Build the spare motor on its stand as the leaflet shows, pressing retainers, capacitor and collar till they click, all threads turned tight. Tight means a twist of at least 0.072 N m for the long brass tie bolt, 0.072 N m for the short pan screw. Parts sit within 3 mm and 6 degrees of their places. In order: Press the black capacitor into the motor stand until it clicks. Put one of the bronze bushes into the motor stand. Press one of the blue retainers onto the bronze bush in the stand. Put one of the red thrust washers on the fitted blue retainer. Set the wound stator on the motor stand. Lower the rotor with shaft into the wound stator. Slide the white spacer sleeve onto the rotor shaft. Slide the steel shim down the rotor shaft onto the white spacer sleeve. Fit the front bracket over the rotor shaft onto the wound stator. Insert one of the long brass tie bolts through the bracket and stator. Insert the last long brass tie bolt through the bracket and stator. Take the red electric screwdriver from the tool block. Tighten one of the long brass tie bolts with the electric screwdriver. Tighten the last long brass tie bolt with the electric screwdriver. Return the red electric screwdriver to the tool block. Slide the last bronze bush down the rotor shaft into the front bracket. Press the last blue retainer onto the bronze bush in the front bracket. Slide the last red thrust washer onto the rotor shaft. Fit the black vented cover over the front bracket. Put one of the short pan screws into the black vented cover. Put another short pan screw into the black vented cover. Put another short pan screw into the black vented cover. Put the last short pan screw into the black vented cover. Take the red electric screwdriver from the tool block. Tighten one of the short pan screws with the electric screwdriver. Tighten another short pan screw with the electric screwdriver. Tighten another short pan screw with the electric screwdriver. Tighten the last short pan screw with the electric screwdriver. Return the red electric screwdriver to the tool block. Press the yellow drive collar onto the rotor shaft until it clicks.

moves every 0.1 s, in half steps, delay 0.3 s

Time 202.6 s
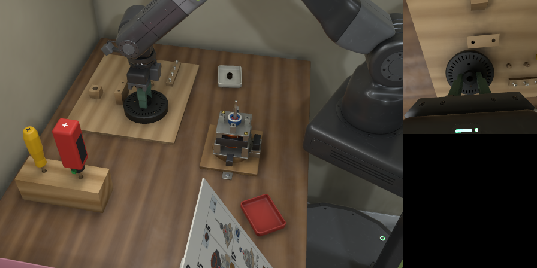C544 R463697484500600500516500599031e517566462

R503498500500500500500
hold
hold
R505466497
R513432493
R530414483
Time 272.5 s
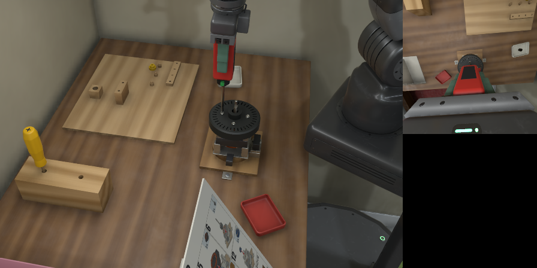C544 R512640449499600500516500599042e586526450

hold
hold
hold
hold
hold
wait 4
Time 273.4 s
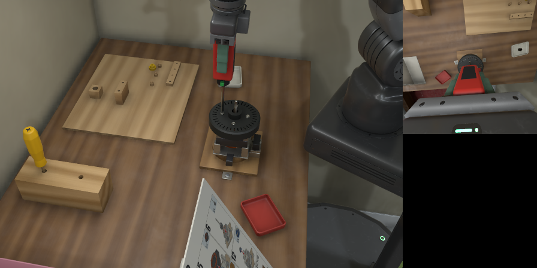C544 R512640449499600501517499599042e586526450

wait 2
R503506500
R503498500
R503484500
R500468500
R485450493
R464436481
R441468469
R418504458
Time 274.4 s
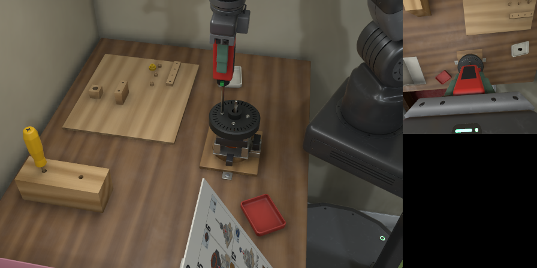C544 R511639449500600501517499598042e587526451

R407516453
R407516453
R410516454
R411516455
R410514456
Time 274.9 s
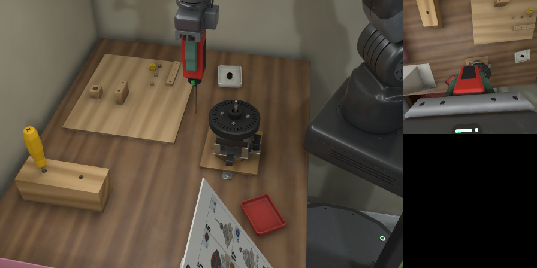C544 R491634439501600500518499598042e569530444

R410514454
R410514454
R410514454
R411514455
R411514455
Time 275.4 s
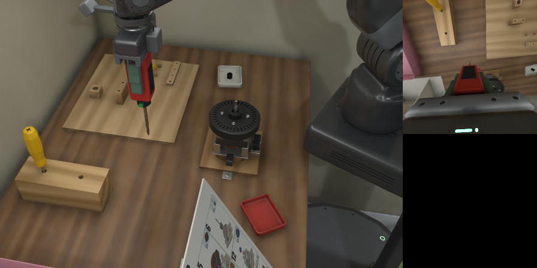C544 R465639426501600500518500598042e546542436

R412518457
R422522460
R447526471
R475526486
R495514496
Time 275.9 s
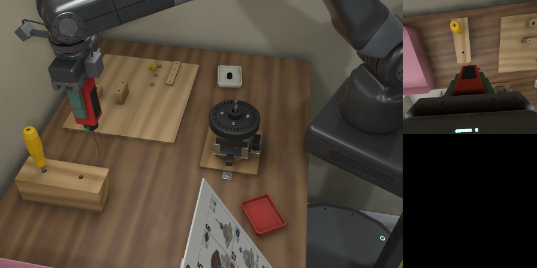C544 R440644413501600500518500598042e526560427

hold
hold
hold
hold
hold
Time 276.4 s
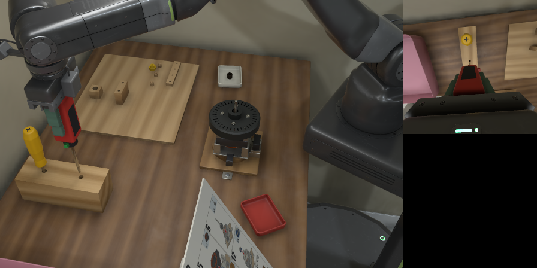C544 R435649410500600500518500598042e523565425

hold
R506494501
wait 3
R504506499500500503500
R506514498
R506518501
R503524500501500502500
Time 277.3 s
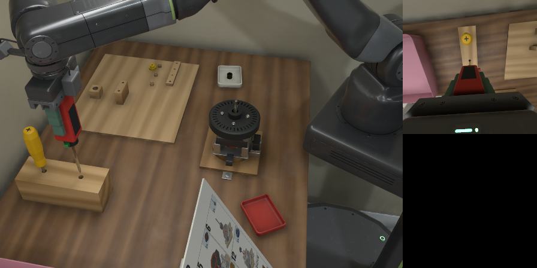C544 R435649410500600500518500598042e523564425

R503538500
R503550500
R503554500
R504550502
R504532502
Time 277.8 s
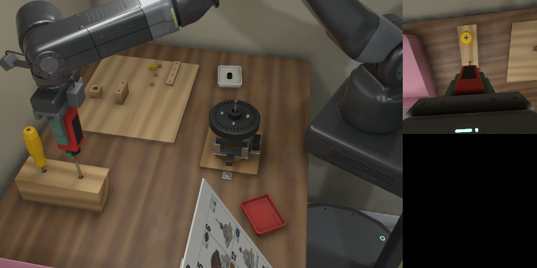C544 R435658410498600500518500598042e522567424

R503516500498500501518
R503504500
R503500500500500500500
R503498500
R503494500
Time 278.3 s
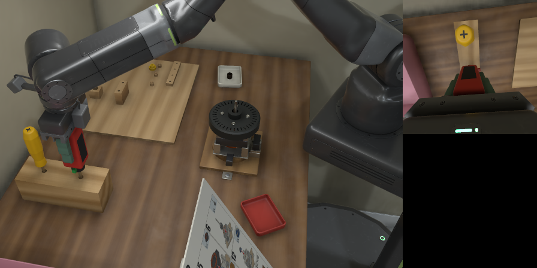C544 R435668410498600500518500598042e519570424

R503468500
R503440500
R504422499
R504416502
R507412513
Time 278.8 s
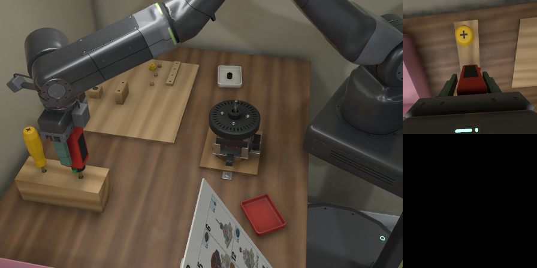C544 R435664410498600500518500598060e521567424

R508418529500500500466
R515458558500498500500
R522502585
R524528596500498500500
R525538593500496500500
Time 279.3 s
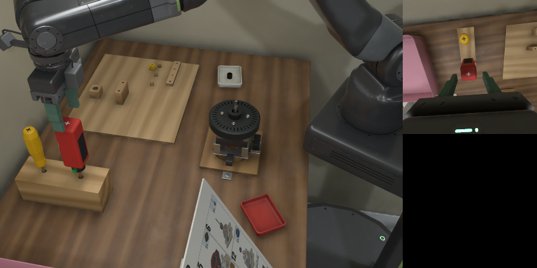C544 R436642414498600500518500598060e527559429

R524540591
R525540593502498499500
R525538593502498499500
R525538593
R525540593500498500500
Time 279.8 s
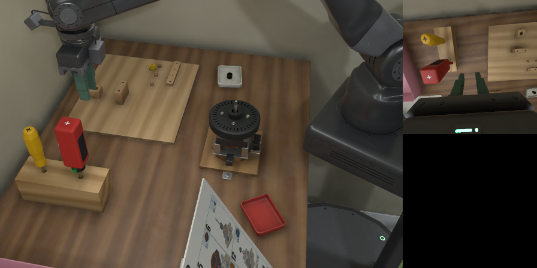C544 R442651440499600500515501599026e528555441

R525540593
R522538592500498500500
R522538592
R525540593502498499500
R525540593502496499500
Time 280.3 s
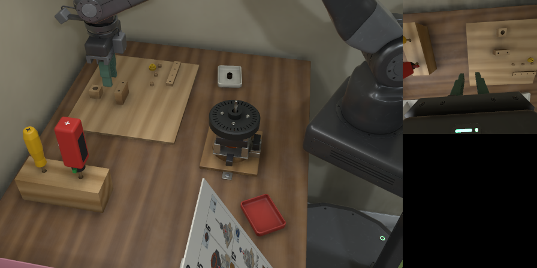C544 R448663466499600499514501599026e526555453

R524540591
R524538591501498502500
R525540593501498502500
R525540593500498500500
R522540592500498500500
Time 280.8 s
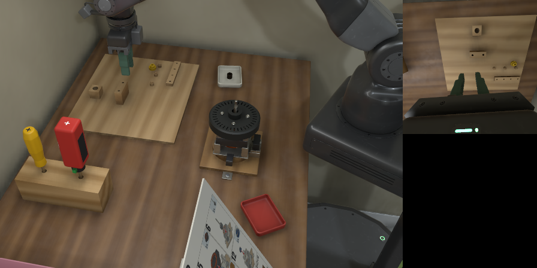C544 R454674491500600500511500599026e523560467

R522538592502498499500
R524540591502496499500
R523542587
R518540566
R512536541
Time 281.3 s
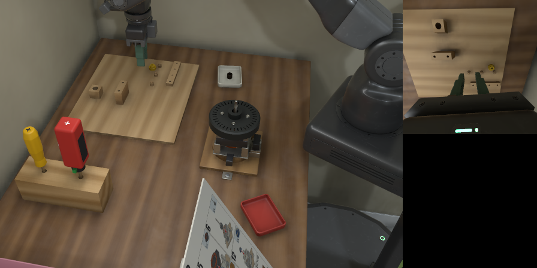C544 R460686517500600500509500600026e520568482

R506520518
hold
R503498500
hold
R502502499
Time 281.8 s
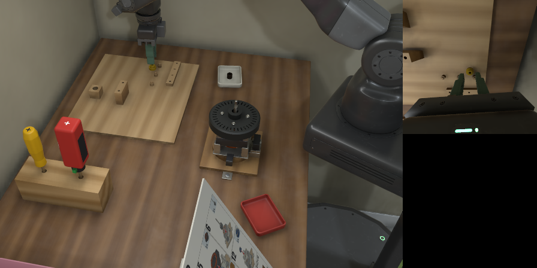C544 R463695530500600500508500600026e518574489

R502514499
R502524499
R502524499
R502516499
R502506499
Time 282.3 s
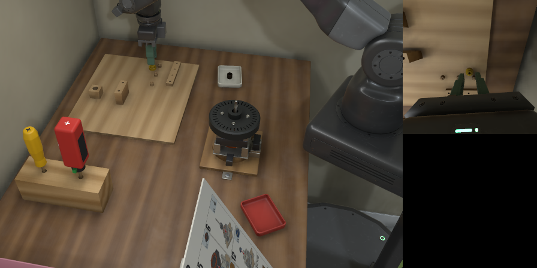C544 R463697530500600500508500600026e517575490

hold
R502500499500500500482
hold
hold
hold
